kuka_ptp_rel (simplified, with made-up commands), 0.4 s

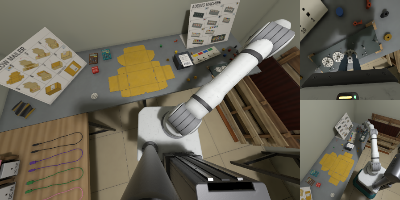R joints 49 59 59 0 62 -40, 526 -529 72, 0 1 -100, -15 -99 -1, 14. Torso joints 491. Base. Camera -21 149 696, 36 -1 -93, -1 -100 0

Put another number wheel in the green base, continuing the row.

PTP_REL {A1 -0.06, A2 0.43, A3 -0.21, A4 0.00, A5 -0.23, A6 0.06}
GRIP(0.0)
